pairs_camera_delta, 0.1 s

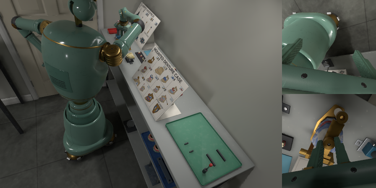R -155 -495 1525, -10 68 72, -86 -43 29, 23. L -721 -143 1530, 8 81 58, 21 -59 78, 110. Base. Camera 1744, 11 -68 -72

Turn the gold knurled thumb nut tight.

R: position x=+0 y=+1 z=+0 rotation rx=-1.2 ry=+8.3 rz=+8.9 grip=-23 | base forward=+0 left=+0 turn_left=+0.0
